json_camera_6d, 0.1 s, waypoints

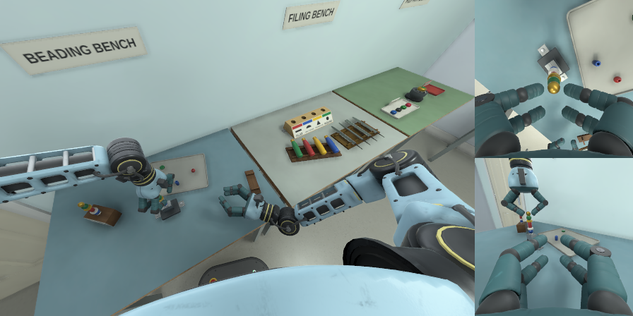R -42 135 555, -93 -30 22, 37 -73 57, 18, tips 19 -17 132, 19 17 131, -19 17 131, -19 -17 131. L -247 132 528, 0 61 79, 14 -79 60, 23, tips 19 19 109, 19 -20 109, -19 -19 109, -19 19 109. Base. Camera 620, 0 -61 -79
{"right": {"position": [-0.042, 0.135, 0.555], "rotation": [0.006, -0.612, -0.791, 0.370, -0.733, 0.571], "gripper": 0.018, "thumb": [0.019, -0.017, 0.132], "index": [0.019, 0.017, 0.131], "middle": [-0.019, 0.017, 0.131], "ring": [-0.019, -0.017, 0.131]}, "left": {"position": [-0.247, 0.132, 0.528], "rotation": [-0.991, -0.109, 0.080, 0.135, -0.785, 0.604], "gripper": 0.023, "thumb": [0.019, 0.019, 0.109], "index": [0.019, -0.020, 0.109], "middle": [-0.019, -0.019, 0.109], "ring": [-0.019, 0.019, 0.109]}, "base": [0.000, 0.000, 0.000]}

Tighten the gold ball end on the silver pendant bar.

{"right": {"position": [-0.042, 0.135, 0.554], "rotation": [0.006, -0.612, -0.791, 0.370, -0.733, 0.570], "gripper": 0.020, "thumb": [0.019, -0.018, 0.132], "index": [0.019, 0.018, 0.132], "middle": [-0.019, 0.018, 0.131], "ring": [-0.019, -0.018, 0.131]}, "left": {"position": [-0.253, 0.118, 0.538], "rotation": [-0.600, 0.635, -0.486, -0.800, -0.479, 0.361], "gripper": 0.023, "thumb": [0.019, 0.019, 0.109], "index": [0.019, -0.020, 0.109], "middle": [-0.019, -0.019, 0.109], "ring": [-0.019, 0.019, 0.108]}, "base": [0.000, 0.000, 0.000]}
